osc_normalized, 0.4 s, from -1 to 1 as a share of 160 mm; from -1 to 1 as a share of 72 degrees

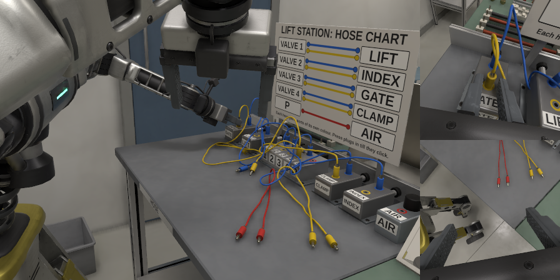R 358 -206 318, 10 51 -85, 96 -28 -5, 100. L 524 523 72, 79 38 -48, 43 -90 -1, 21. Base. Camera 287 -673 431, 12 94 -33, 99 -12 0

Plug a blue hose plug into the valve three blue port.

[0.000, 0.000, 0.000, 0.000, 0.000, 0.000, -0.82, -0.219, -0.112, 0.281, -0.006, 0.011, 0.000, 0.62, 0.000, 0.000, 0.000]
